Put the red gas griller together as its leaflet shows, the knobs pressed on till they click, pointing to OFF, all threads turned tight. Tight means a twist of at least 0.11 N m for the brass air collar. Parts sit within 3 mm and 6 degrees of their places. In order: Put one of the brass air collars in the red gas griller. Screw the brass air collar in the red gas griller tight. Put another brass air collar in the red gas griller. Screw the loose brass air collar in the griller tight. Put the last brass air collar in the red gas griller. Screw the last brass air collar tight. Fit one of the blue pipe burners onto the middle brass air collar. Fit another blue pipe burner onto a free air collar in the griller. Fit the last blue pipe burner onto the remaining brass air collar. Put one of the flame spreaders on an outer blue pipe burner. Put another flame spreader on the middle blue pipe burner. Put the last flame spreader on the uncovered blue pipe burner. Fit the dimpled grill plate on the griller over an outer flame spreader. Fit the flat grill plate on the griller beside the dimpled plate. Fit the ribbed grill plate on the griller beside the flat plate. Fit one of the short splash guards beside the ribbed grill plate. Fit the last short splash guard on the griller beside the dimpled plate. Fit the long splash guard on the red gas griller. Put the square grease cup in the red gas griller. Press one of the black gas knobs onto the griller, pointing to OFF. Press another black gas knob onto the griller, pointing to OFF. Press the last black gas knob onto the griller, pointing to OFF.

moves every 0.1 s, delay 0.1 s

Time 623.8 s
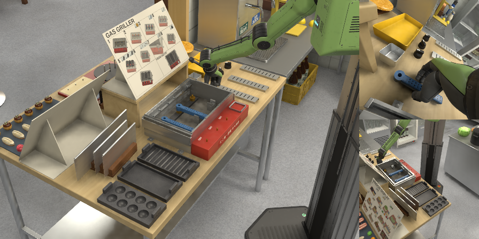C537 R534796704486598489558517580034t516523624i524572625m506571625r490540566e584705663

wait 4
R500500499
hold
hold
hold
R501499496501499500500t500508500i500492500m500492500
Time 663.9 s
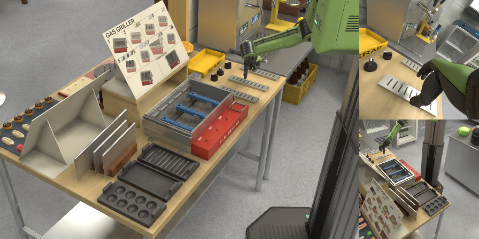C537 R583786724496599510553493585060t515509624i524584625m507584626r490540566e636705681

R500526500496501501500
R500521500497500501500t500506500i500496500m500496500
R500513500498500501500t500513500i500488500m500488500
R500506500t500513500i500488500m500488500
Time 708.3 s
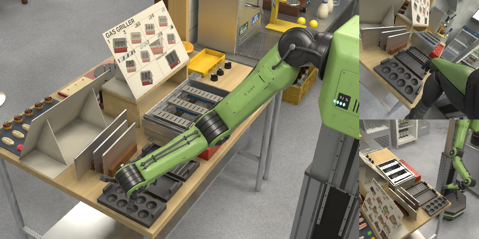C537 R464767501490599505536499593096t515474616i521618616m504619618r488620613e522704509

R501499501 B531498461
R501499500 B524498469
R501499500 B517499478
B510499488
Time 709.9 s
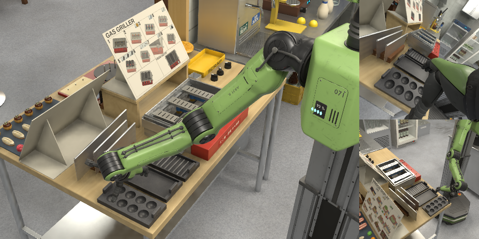C537 R455768512491599506549500587096t515474616i521619616m504619618r488620613e514704511

R500526500e500523499
R500526500e500523499
R500523500e500523500
R500516499e500521501
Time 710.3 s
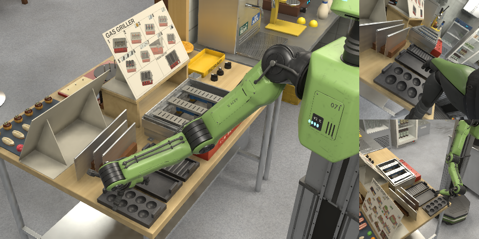C537 R455779512491599506549500587096t515474616i521619616m504619618r488620613e514714511

hold
R500501500
hold
hold
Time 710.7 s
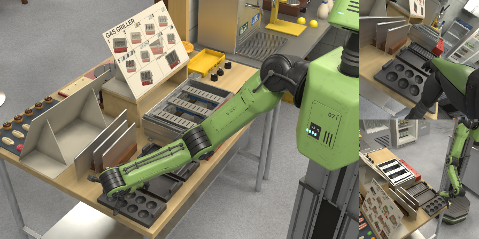C537 R455783512491599506549499587096t515474616i521619616m504619618r488620613e514720511

hold
R498501507501501499500
R496503515502502499500
R495507518502502500500
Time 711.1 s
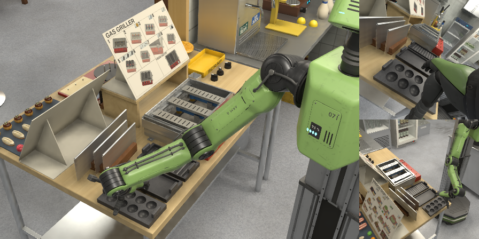C537 R455783513491599506549499587096t515474616i521619616m504619618r487620613e514719511

R497511516501502500500
R498508510
R499503503
R500500500
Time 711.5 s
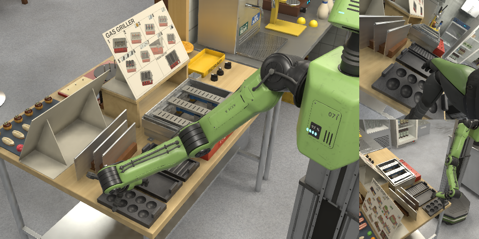C537 R453786519492599508552497586096t515474616i521619616m504619618r487620613e511717512

hold
R501502500500500501500
R502509502500500504500
R503516503500500506500
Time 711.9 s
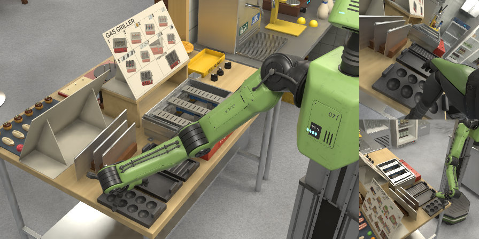C537 R453787519492599508552497586096t515474616i521619616m504619618r487620613e512717512

R503518503499500504500
R502515502499500502500
R500511500499500500500
R499509499499500499500
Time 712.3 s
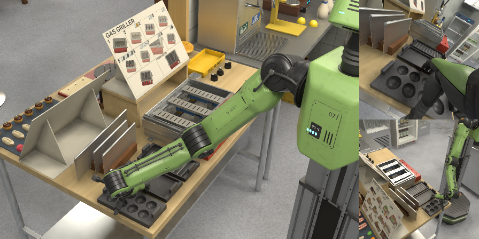C537 R454794520486599507552501586096t515474616i521619616m504619618r487620613e514719512

R497505497498500499500
R497503495498500498500
R497501494498500498500
R497501495498500499500
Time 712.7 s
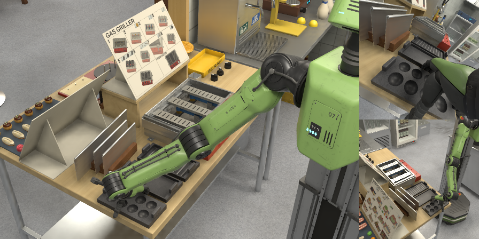C537 R453796519488599504552503585096t515474616i521619616m504620617r487620613e511717509

R499504498m499498500r500499501
R501506500m499497500r500498501
R500505499499500499500i500497501
R497502497i500497502m500498501
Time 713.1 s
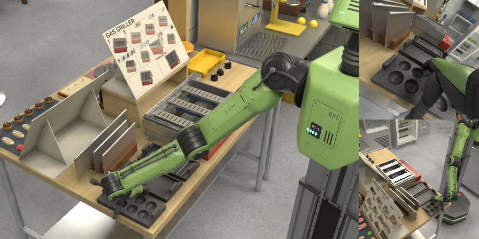C537 R453798519489599503552503585096t515474616i521620615m504620617r487620614e510716507

R497500496499501499500
hold
R499500497500500500500i500496502
Rm500497501
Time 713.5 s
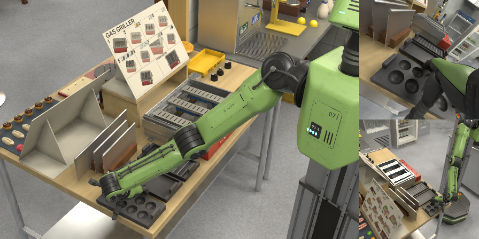C537 R453798518490600502553504585096t515474616i521620616m504620617r487620614e508714505

Ri500496502
Rt500502501m500499500r500495503
Rt500511506i500498501r500488508
Rt500512507r500499500
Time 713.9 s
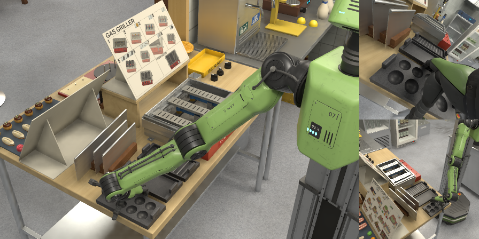C537 R453798518490600502553504585096t515475616i522620616m504619617r487619614e508715506

Rr500501498
Rt500507503m500501500r500503497
Rt500513502
hold
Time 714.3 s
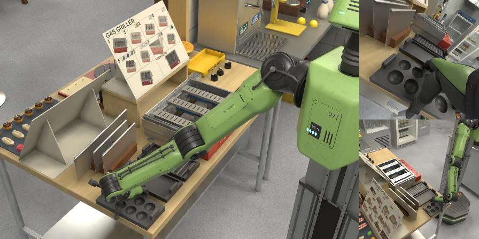C537 R453798518490599502553504585096t515487623i522619616m504619617r487619614e508715505

hold
Rt500492498
Rt500504501i499491504m500495501r500498501
Rt501523502i499483506m500490502r500496502
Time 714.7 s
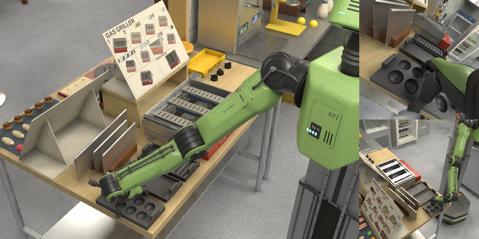C537 R453798518490599502553504585096t515495624i522619616m504620617r487619614e508714505

Rt501539500i499476507m500487503r500494502
R499500499r500495502
hold
hold
hold
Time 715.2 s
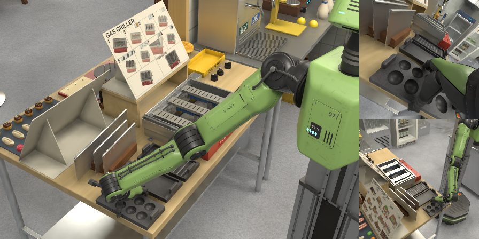C537 R453798518490600502553504585096t515498624i521616617m504616618r487616615e508714505

R499498499
R499495499501500500500
R499490499502500500500
R499483500503500499500
R499471501504499499500
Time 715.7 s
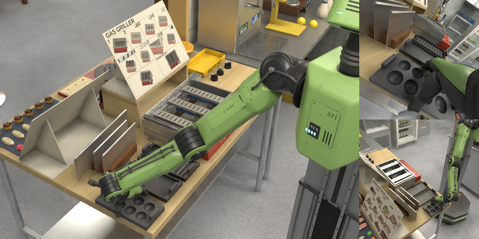C537 R452796518490599503552503585096t515498624i521615617m504616618r487616616e509715506

R499458501504498498500
R494449503503496497500
R489447506502494496500
R487454509500489497500
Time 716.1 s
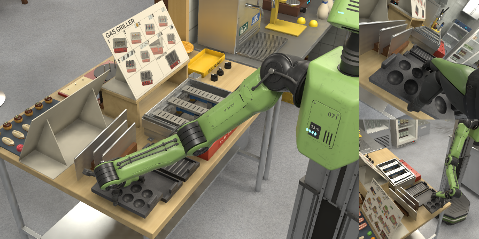C537 R450780519493600507549497587096t515497625i521615618m504615618r487616616e510716512

R485462510500484499500
R484467513500482500500
R482468513500482501500
R482471513501481501500
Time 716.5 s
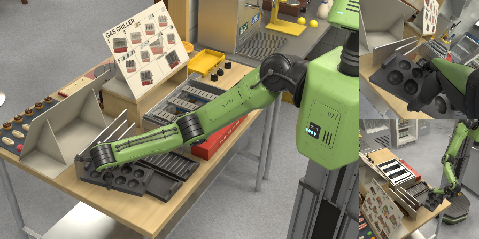C537 R443765524493600506528496596096t515497625i521615618m504615618r487616616e509713520

R483473511502481502500
R485472510503481502500
R487471509503483501500
R492479506503490500500
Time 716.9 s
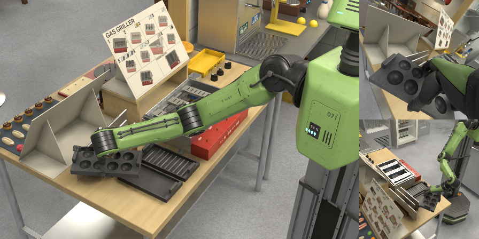C537 R435755528490599507500493600096t515497625i521615618m504615618r487616616e509711528

hold
R501495499t499536499i500480506
R502495499500500501500
hold
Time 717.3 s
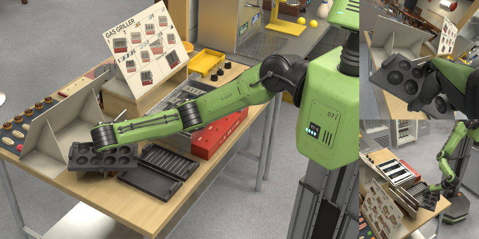C537 R434752530490599507495492600096t515497625i521615618m504615618r487616616e509709531

hold
R502496500500500500500
hold
B500500497
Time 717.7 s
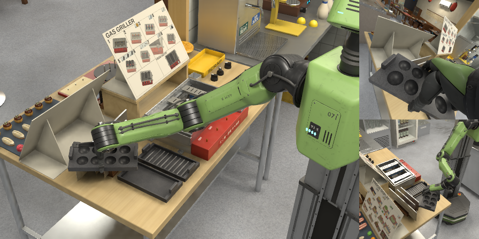C537 R434752530489599507494492600096t514497625i521615618m504615618r487616616e509709531

B500500489
R502495500 B500500475
B500500461
R502496502 B500500450
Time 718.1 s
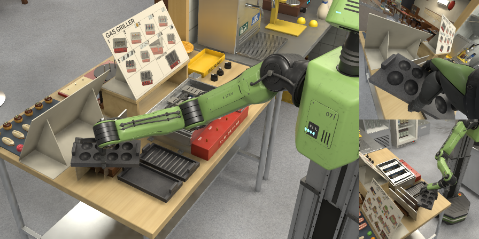C537 R436752537489599508499492600096t514497625i521615618m504615618r487616616e510709534

R502496502 B500500440
R502496501501500500500t501536499m500491502 B500500432
R503495500 B500500426
B500500424
